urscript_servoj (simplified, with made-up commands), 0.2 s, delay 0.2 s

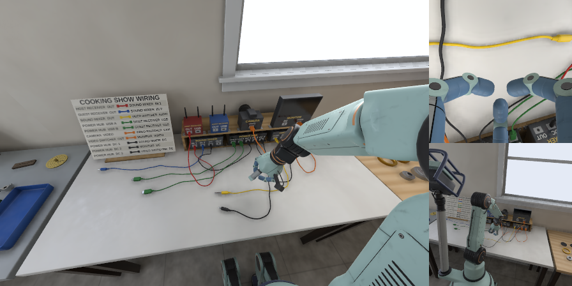R joints 14 1 128 31 39 -94, 361 -19 71, 16 25 -95, 53 79 30, 17, tips 0 -17 133, 14 8 132, -14 8 132. Torso joints 164. Base. Head -8 45. Camera 61 199 596, 70 -10 -71, -14 -99 0
servoj([0.2436, 0.0133, 2.2298, 0.5427, 0.6770, -1.6389])
rq_move(224)
set_thumb([0.000, -0.017, 0.133])
set_index([0.014, 0.008, 0.132])
set_middle([-0.014, 0.008, 0.132])
set_torso([0.164])
set_base([0.000, 0.000, 0.0000])
set_head([-0.1394, 0.7864])

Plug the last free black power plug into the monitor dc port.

servoj([0.0989, -0.0700, 2.3707, 0.5983, 0.6801, -1.8404])
rq_move(223)
set_index([0.015, 0.009, 0.133])
set_middle([-0.015, 0.009, 0.133])
set_base([0.000, 0.000, 0.0001])
set_head([-0.1394, 0.7878])
